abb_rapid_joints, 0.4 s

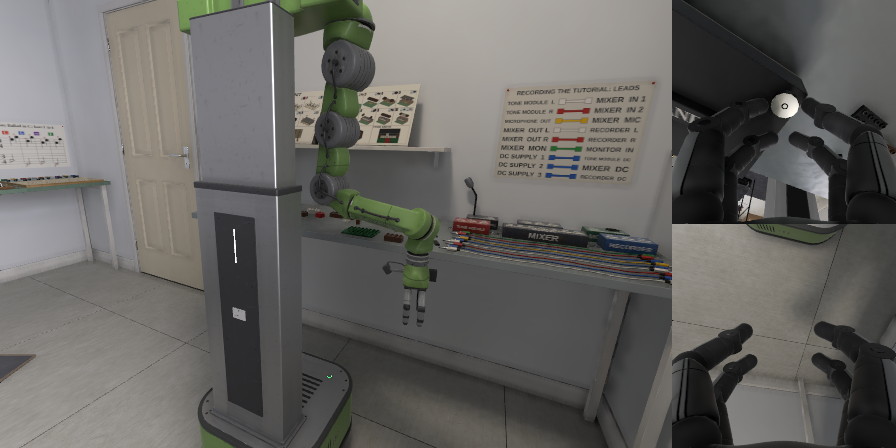R joints 101 -11 -9 104 149 101 36, 36 -434 660, 0 0 -100, 98 22 0, 60, tips 18 -38 147, 18 38 147, -18 38 147, -18 -38 147. L joints 29 -5 70 34 134 128 -135, 465 414 865, -6 -4 -100, 51 -86 0, 31, tips 20 24 146, 18 -23 146, -18 -13 143, -18 13 143. Torso joints 730. Base. Camera -764 -576 1107, 87 42 -24, 44 -90 2
T_ROB_R: MoveAbsJ [100.9,-11.3,-9.1,104.0,149.0,100.7,35.5], vmax, fine, tool0;
T_ROB_R: g_MoveTo 60.0;
T_ROB_R: Set_thumb [18.4,-38.1,146.6];
T_ROB_R: Set_index [18.4,37.9,146.8];
T_ROB_R: Set_middle [-18.4,37.9,146.8];
T_ROB_R: Set_ring [-18.4,-37.9,146.8];
T_ROB_L: MoveAbsJ [29.5,-5.3,69.5,34.1,134.3,128.3,-135.0], vmax, fine, tool0;
T_ROB_L: g_MoveTo 31.3;
T_ROB_L: Set_thumb [20.0,24.0,146.1];
T_ROB_L: Set_index [18.4,-23.4,146.4];
T_ROB_L: Set_middle [-18.4,-13.2,142.8];
T_ROB_L: Set_ring [-18.4,13.1,142.8];
Set_torso [730.1];
Set_base [0.0,0.0,0.0];

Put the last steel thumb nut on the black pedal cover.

T_ROB_R: Set_thumb [18.4,-38.6,146.6];
T_ROB_R: Set_index [18.4,38.2,146.8];
T_ROB_R: Set_middle [-18.4,38.2,146.8];
T_ROB_R: Set_ring [-18.4,-38.2,146.8];
T_ROB_L: MoveAbsJ [29.4,-5.2,70.0,33.9,133.9,128.9,-135.3], vmax, fine, tool0;
T_ROB_L: g_MoveTo 34.1;
T_ROB_L: Set_thumb [19.0,25.0,146.1];
T_ROB_L: Set_index [18.4,-24.7,146.4];
T_ROB_L: Set_middle [-18.4,-24.6,146.4];
T_ROB_L: Set_ring [-18.4,24.5,146.3];
Set_base [0.0,0.2,0.0];
